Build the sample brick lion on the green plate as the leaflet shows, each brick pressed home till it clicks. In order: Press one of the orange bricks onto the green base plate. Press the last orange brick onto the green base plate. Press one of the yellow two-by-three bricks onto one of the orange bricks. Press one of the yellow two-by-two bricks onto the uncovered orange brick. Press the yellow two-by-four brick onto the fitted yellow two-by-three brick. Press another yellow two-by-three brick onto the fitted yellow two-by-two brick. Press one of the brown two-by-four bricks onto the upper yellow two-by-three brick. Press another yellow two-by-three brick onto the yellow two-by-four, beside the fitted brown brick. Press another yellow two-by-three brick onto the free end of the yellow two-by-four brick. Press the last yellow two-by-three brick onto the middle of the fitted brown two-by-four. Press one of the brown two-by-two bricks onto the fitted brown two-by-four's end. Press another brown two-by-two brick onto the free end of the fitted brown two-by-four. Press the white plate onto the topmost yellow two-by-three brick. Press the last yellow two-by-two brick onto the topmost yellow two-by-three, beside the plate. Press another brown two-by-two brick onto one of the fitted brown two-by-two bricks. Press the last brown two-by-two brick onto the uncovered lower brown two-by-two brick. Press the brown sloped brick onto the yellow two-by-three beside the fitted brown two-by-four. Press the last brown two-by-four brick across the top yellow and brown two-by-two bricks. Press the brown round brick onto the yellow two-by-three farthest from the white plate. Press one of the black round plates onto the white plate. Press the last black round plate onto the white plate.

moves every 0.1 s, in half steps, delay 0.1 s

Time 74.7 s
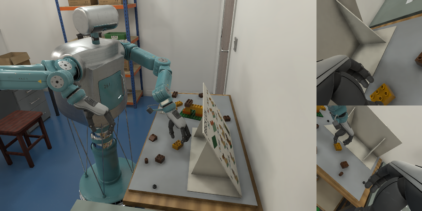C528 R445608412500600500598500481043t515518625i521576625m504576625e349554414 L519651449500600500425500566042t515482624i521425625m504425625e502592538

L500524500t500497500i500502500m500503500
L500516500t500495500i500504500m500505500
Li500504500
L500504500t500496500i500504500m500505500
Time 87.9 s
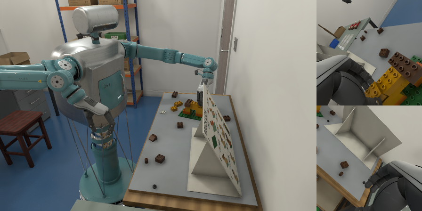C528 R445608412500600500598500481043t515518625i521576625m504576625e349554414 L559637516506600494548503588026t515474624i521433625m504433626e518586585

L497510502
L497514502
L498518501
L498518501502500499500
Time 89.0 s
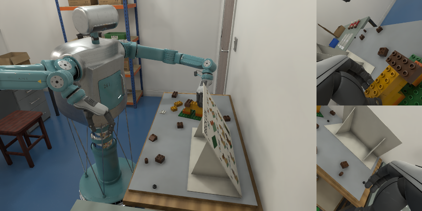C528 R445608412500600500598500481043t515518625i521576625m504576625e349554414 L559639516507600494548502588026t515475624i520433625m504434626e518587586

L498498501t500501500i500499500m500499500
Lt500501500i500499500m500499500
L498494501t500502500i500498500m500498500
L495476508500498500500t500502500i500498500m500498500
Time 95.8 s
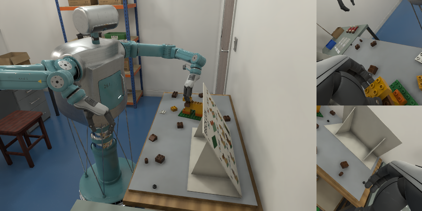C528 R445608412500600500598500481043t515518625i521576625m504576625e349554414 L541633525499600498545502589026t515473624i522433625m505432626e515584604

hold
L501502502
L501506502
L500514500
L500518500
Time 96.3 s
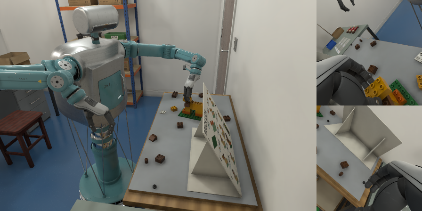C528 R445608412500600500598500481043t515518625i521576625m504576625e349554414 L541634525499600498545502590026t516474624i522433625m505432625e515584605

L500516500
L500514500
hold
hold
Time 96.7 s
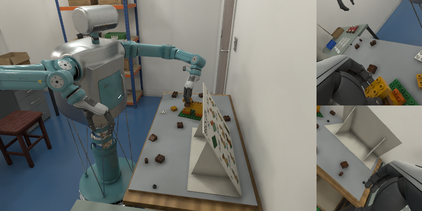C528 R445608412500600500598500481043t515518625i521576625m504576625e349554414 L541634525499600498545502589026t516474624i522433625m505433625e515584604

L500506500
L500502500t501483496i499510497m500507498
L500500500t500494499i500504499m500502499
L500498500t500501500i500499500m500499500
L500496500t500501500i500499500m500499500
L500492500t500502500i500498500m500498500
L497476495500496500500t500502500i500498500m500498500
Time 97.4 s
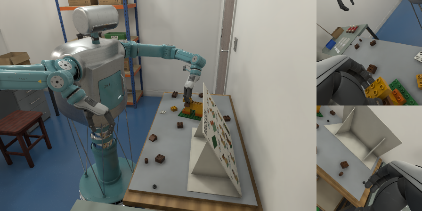C528 R445608412500600500598500481043t515518625i521576625m504576625e349554414 L541634525499600498545502589031t515476624i522431625m505431626e515584604

L494462490500492500500t500505500i500495500m500495500
L488466484500478500500
L485478481500464500500t500503500
L482490476500452500500e494482523
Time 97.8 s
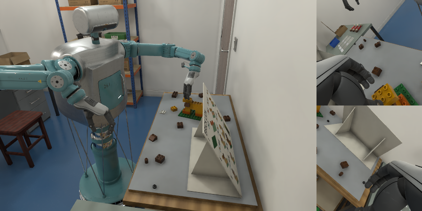C528 R445608412500600500598500481043t515518625i521576625m504576625e349554414 L539628523499600499534502594039t515480624i522426625m505426626e515581607

L479494471500446500500t500502500i500498500m500498499
L475496469500444500500
L477498467500442500500
L478502466498442501500
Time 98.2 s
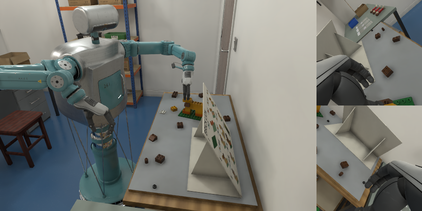C528 R445608412500600500598500481043t515518625i521576625m504576625e349554414 L534626517500600499495501600043t515482624i522424625m505424625e514578610

L478504466498442501500
L480508465500442500500
L483510466501442502500
L486512464500442500500
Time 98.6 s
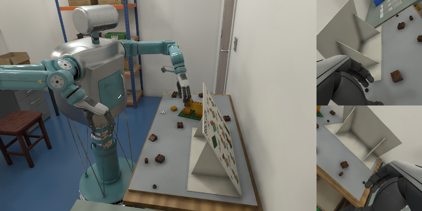C528 R445608412500600500598500481043t515518625i521576625m504576625e349554414 L530628510501600499455501589043t515482624i522424625m505424625e516578603

L489514464500442500500e515508438
L489516464500442500500
L492518465500442500500
L493520467500442500500
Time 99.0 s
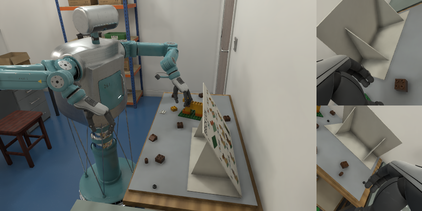C528 R445608412500600500598500481043t515518625i521576625m504576625e349554414 L527631502500600500422500563043t515482624i522424625m505424625e519581589

L494522468500444500500
L494524468500444500500
L495524470500444500500e490516421
L494526475500450500500
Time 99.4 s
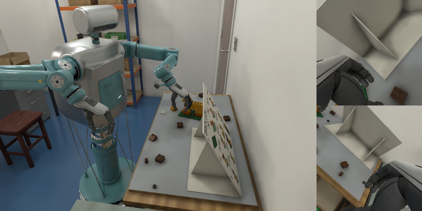C528 R445608412500600500598500481043t515518625i521576625m504576625e349554414 L526636494500600500402500520043t515482624i522424625m505424625e518586571

L495526482500458500500
L497530488500472500500
L499534491500484500500
L501524497
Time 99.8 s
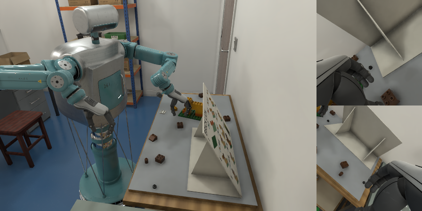C528 R445608412500600500598500481043t515518625i521576625m504576625e349554414 L525642492500600500400500498043t515482624i522424625m505424625e515590563

hold
hold
hold
L500516500
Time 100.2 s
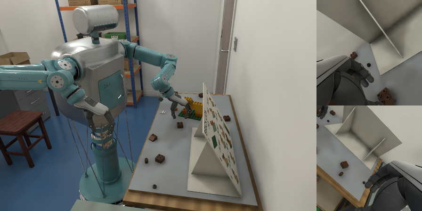C528 R445608412500600500598500481043t515518625i521576625m504576625e349554414 L525644491500600500400500497043t515482624i522424625m505424625e514591563

L502532499
L500538500500502500500
L500536500
L500532500e497510499
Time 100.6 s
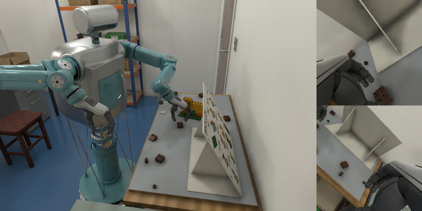C528 R445608412500600500598500481043t515518625i521576625m504576625e349554414 L525650491500600500400500498043t515482624i522424625m505424625e513594563

L500526500t500497500i499503500m499502500
L500516500t500495500i499505500m499504500
L500510500t500495500
Lt500496500i500505500m500504500
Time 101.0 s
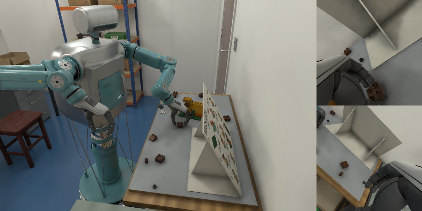C528 R445608412500600500598500481043t515518625i521576625m504576625e349554414 L526655491500600500400500498037t515479624i521428625m504427625e513596562

Lt500496500i500505500m500504500
Lt500496500i500505500m500504500
L500496500t500496500i500502500m500504500
L502476503500502500500t500501500i501500500m500504501
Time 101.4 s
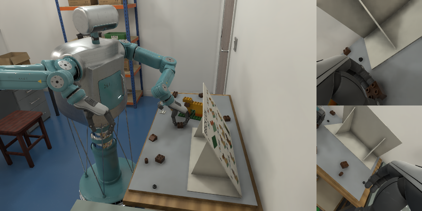C528 R445608412500600500598500481043t515518625i521576625m504576625e349554414 L526655491500600500400500498029t515476625i521432626m504431625e513596562

L504456509500504500500t500496499i500503499m501500500
L511440524500514500500t501487497i500509498m501502499
L516432540500524500500t501478494i499513496m500505497e524454563
L523428554500534500500t502477493i499515495m500507497e525448586
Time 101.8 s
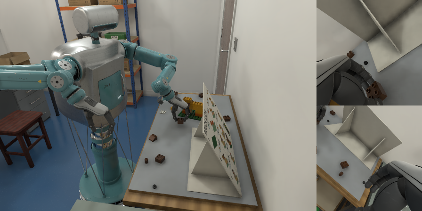C528 R445608412500600500598500481043t515518625i521576625m504576625e349554414 L527645495500600500400500505027t515475624i521433625m504432625e517589570

L528426563500538500500e517448601
L529430564500536500500
L526436559500532500500i500515496
L523450554501528502500
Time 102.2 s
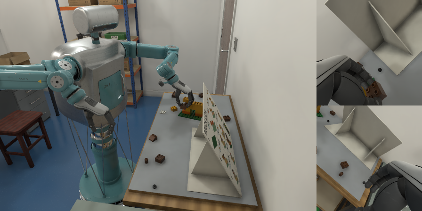C528 R445608412500600500598500481043t515518625i521576625m504576625e349554414 L533628509501600499406501534026t515474624i521433625m504432625e519579591

L521464548501524502500
L516492535500514500500
L509514521500506500500
L504518509
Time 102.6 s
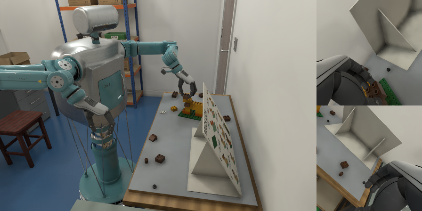C528 R445608412500600500598500481043t515518625i521576625m504576625e349554414 L537625517500600500410501544026t515474624i522433625m504432625e517578602

hold
hold
hold
L502506499499496498500
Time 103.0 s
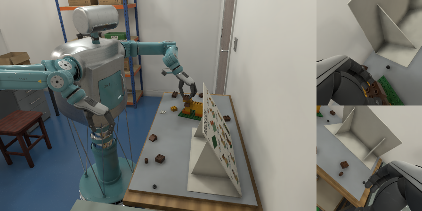C528 R445608412500600500598500481043t515518625i521576625m504576625e349554414 L537626517500600500411500545026t515474624i522433625m504432625e516578603

L503514501499494498500
L502528503501496497500
L502536503
L501526502
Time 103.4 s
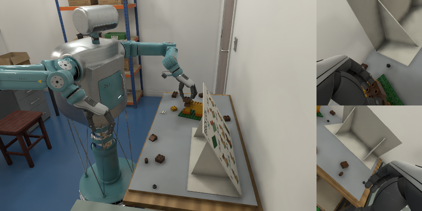C528 R445608412500600500598500481043t515518625i521576625m504576625e349554414 L537632518502600500409502542026t515474624i522433625m504432625e516581602

hold
hold
hold
L501504502
L502510503498500501500e499496506
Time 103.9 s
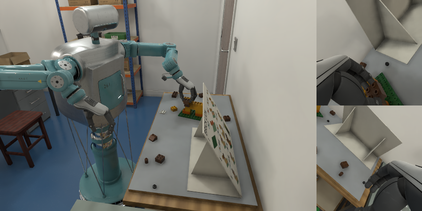C528 R445608412500600500598500481043t515518625i521576625m504576625e349554414 L538633518502600500409502542026t515474624i522433625m504432625e516582603

L503514505
L502512503497500502500t504478494m500507498
L502512503
hold
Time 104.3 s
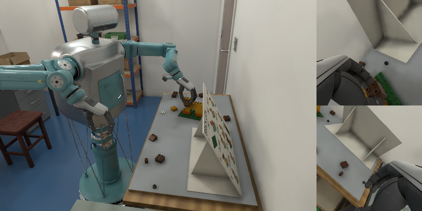C528 R444608412500600500598500481043t515518625i521576625m504576625e349554414 L538634518501600497409502542026t516474624i522433625m504432625e516582604

hold
L501504502
L501502502t502483496i499511497m500505499
L501500502t501494499i500504499m500502500
L501498502t500501500i500499500m500499500
L499498503t500501500i500499500
L500494504t500502500i500498500m500498500
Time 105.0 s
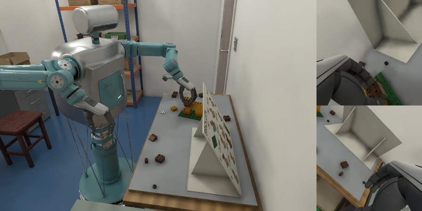C528 R445608412500600500598500481043t515518625i521576625m504576625e349554414 L538634518501600498409501542029t516476625i522432626m504431625e516581604

L506478513500502500500t500502500i500498500m500498500
L513462525500506500500
L526470552500516500500t500506500i500494500m500494500
L538490578500524500500m500495500
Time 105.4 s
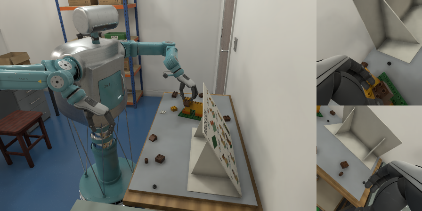C528 R445608412500600500598500481043t515518625i521576625m504576625e349554414 L540629522501600498411502545033t516478625i522429626m504429625e513579611

L549506595500532500500t499504500i499496500
L553516604503536501500
L554518606503536501500
L554518606500536500500
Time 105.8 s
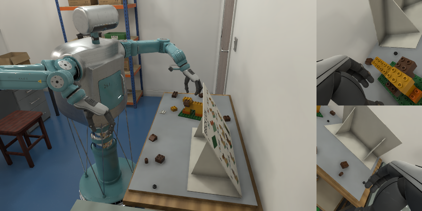C528 R445608412500600500598500481043t515518625i521576625m504576625e349554414 L550630543500600499424500565043t515482625i521425626m504424625e503577629

L554518606500536500500
L554520606502536499500
L551518598502536499500
L547520591502534499500e500500500
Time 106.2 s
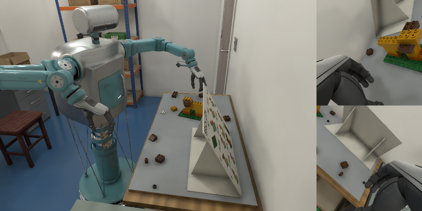C528 R445608412500600500598500481043t515518625i521576625m504576625e349554414 L562634566500600499443501582043t515482625i521425626m504424625e498577635

L538522578502530499500
L531526563502524499500
L520534542502516499500
L511536521502508499500
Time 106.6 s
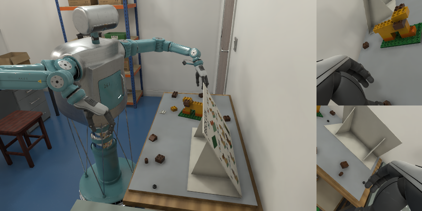C528 R445608412500600500598500481043t515518625i521576625m504576625e349554414 L570640582500600499461500592043t515482625i521425626m504424625e499579633

L504524509
hold
hold
hold
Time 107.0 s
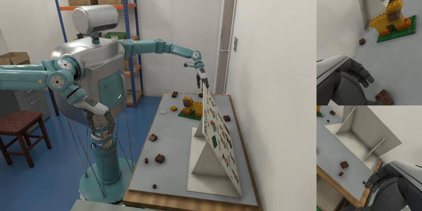C528 R445608412500600500598500481043t515518625i521576625m504576625e349554414 L571644583500600500462500592043t515482625i521425626m504424625e500580632

L503516498
L504532500
L503540498
L502538499
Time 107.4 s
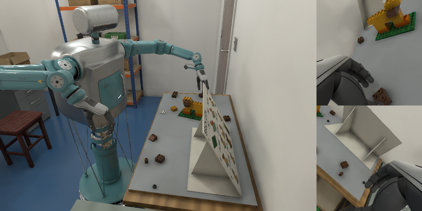C528 R445608412500600500598500481043t515518625i521576625m504576625e349554414 L571649583500600500462500592043t515482625i521425626m504424625e501582631

L500532500
L498526501t500495500i500504500m500503500
L500516500t500493500i500506500m500505500
L500508500i500506500
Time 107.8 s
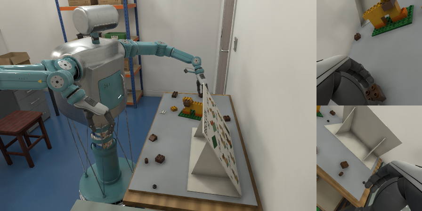C528 R445608412500600500598500481043t515518625i521576625m504576625e349554414 L571655583500600500462500593036t515479625i521428626m504427625e501585629

Lt500495500i500506500m500505500
L500502500t500495500i500506500m500505500
Lt500500499i500501500m500505500
L499496498t500498499i500503499m499500500
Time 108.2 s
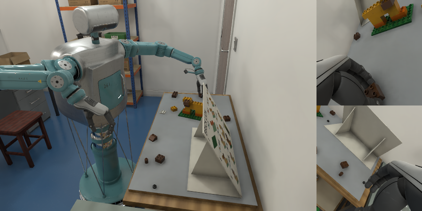C528 R445608412500600500598500481043t515518625i521576625m504576625e349554414 L571655583500600500462500592029t515476625i521432626m504432626e501585629

L496476493500498500500t501490498i500508498m500502499
L490452480500494500500t501480495i500513496m500504498
L477440457500482500500t502476493i499516495m501507497
L464438433500470500500
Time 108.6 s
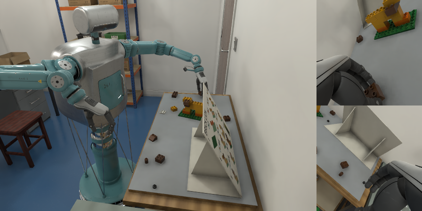C528 R445608412500600500598500481043t515518625i521576625m504576625e349554414 L569647578500600500456500590026t515474624i521433625m504432625e499581633

L455438415500462500500
L450442404498458501500e501476502
L448444400498458501500e512478490
L448444400498458501500
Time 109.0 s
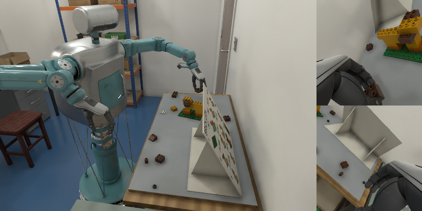C528 R445608412500600500598500481043t515518625i521576625m504576625e349554414 L558634559500600501433500574026t515474624i521433625m505432625e499576634

L450446404498460501500
L453452409497462499500
L457464418497466499500
L465476430500472500500
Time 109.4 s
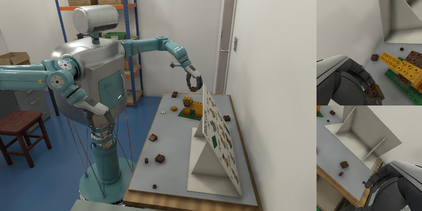C528 R445608412500600500598500481043t515518625i521576625m504576625e349554414 L547623538501600500414501551026t515474624i521433625m505432625e507574624

L476502451501482502500
L486522471500490500500
L492522488
hold
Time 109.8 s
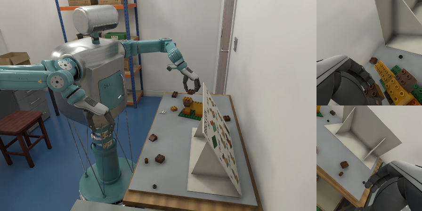C528 R445608412500600500598500481043t515518625i521576625m504576625e349554414 L544626532501600500411501545026t515474624i521433625m505432625e511576616

hold
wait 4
L501502502
hold
hold
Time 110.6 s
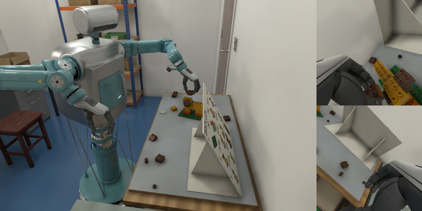C528 R445608412500600500598500481043t515518625i521576625m504576625e349554414 L544626532501600500411501545026t515474624i521433625m505432625e511576617

hold
L502504499498496501500e502492496
L501510497498494501500e503496493
L500524496t504478493m500506498
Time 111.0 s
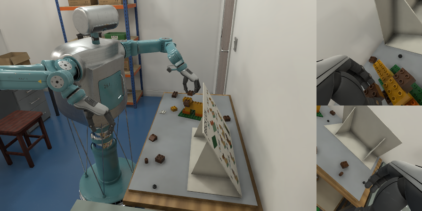C528 R445608412500600500598500481043t515518625i521576625m504576625e349554414 L545627532500600499410500543026t515474624i521433625m505432625e511575616

L497536495
L498528497
hold
hold
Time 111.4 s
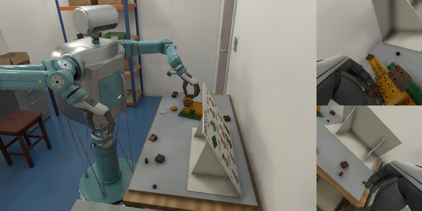C528 R445608412500600500598500481043t515518625i521576625m504576625e349554414 L544632531500600499410501543026t516474624i521433625m504432625e512578615

L500500500
hold
L500504500
L499510498
L499514498502500499500
L499514498503500498500
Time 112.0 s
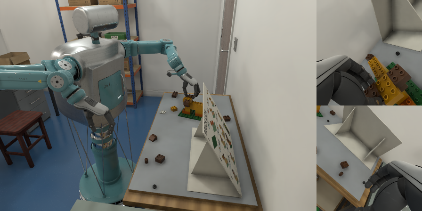C528 R445608412500600500598500481043t515518625i521576625m504576625e349554414 L544634531501600499410501543026t515474624i521433625m504432625e512578615

L499512498
hold
hold
L499504498
L499502498501500502500t502483496i500512497m500505499
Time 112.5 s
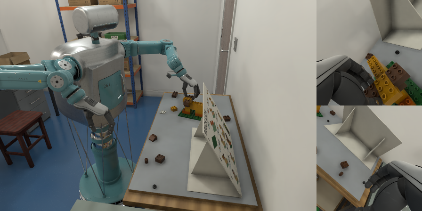C528 R445608412500600500598500481043t515518625i521576625m504576625e349554414 L544634531501600501410501543026t515474624i521433625m504432625e512579615

L499500498t501494499i500504499m500502500
L499498498t500501500i500499500m500499500
L499498498t500501500
L499492498t500502500i500498500m500498500
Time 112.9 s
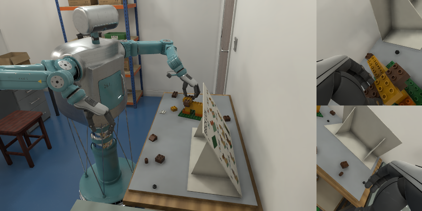C528 R445608412500600500598500481043t515518625i521576625m504576625e349554414 L544634531501600501410500543030t515476624i521431626m504431625e512579614

L490470499t500502500i500498500m500498500
L478450500t500505500i500494500m500495500
L457456499t500504500
L444474498
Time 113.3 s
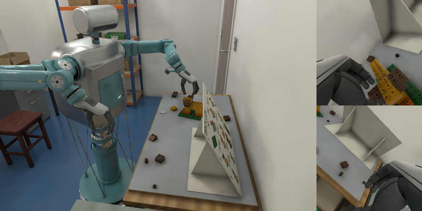C528 R445608412500600500598500481043t515518625i521576625m504576625e349554414 L537626531501600501410501543039t515480624i521426626m504426625e512576615

L461490499i500499500
hold
L500500500
L500500500
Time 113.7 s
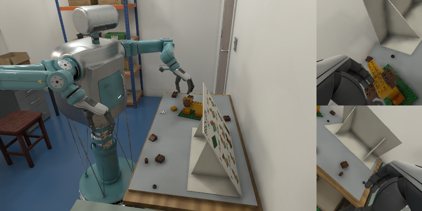C528 R445608412500600500598500481043t515518625i521576625m504576625e349554414 L534625531501600501410500543040t515481624i521425626m504426625e512576615

hold
Lt500503501i499496501m500504498
Lt500513502i498485502m500517488
Lt500523501i496476500m501529468
Lt500526498i495476497m502524459
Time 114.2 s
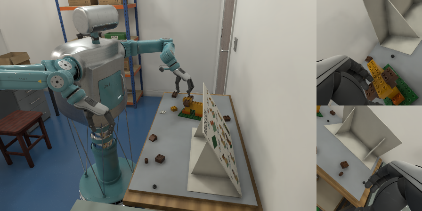C528 R445608412500600500598500481043t515518625i521576625m504576625e349554414 L534625531501600501410500543051t515493626i519410628m505444611e512576615

Lt500519497i496484496m502512465
Lt501510497m501502485
Lm500501493
Lm500500496
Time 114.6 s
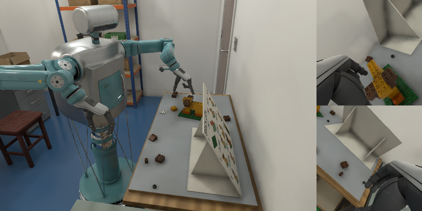C528 R445608412500600500598500481043t515518625i521576625m504576625e349554414 L534625531501600501410500543071t515512623i515394624m506456578e512576615

Lt500501500
hold
L494492499500502500500t500488502i500505502
L486480500500504500500t500483501i500511502
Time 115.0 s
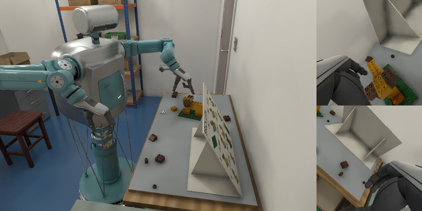C528 R445608412500600500598500481043t515518625i521576625m504576625e349554414 L534624531501600501410500543070t515510624i515395624m506456574e512575615

L478480500498512501500t500488501i500511502
L476496499497524502500t500493498i500511498e489492524
L473512498495538503500t500492492i500510492e483498532
L469520501495546503500t501487483i500510487
